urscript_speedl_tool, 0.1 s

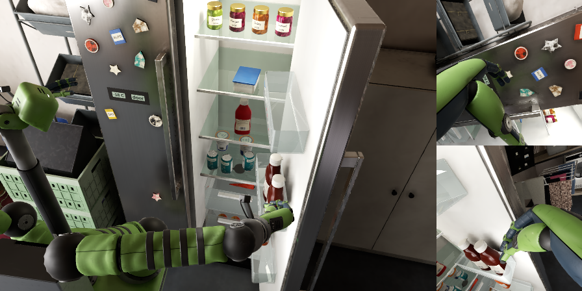R 153 786 631, -1 59 80, 100 -3 4, 2, tips 15 30 146, 23 47 144, 6 47 144. L -502 650 1039, 94 -10 34, 30 -25 -92, 118, tips 15 27 141, 23 -110 144, 6 -110 144. Camera 2161, 0 66 75, 100 -1 0

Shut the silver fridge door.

speedl(in_tool([-0.079, 0.192, -0.130, -0.14, 0.02, 0.00]), a=5) # right
rq_move(255) # right
set_thumb([0.001, 0.020, -0.003]) # right
set_index([0.000, 0.000, 0.000]) # right
set_middle([0.000, 0.000, 0.000]) # right
speedl(in_tool([0.000, 0.000, 0.000, 0.00, 0.00, 0.00]), a=5) # left
rq_move(0) # left
set_thumb([0.000, 0.000, 0.000]) # left
set_index([0.000, 0.000, 0.000]) # left
set_middle([0.000, 0.000, 0.000]) # left
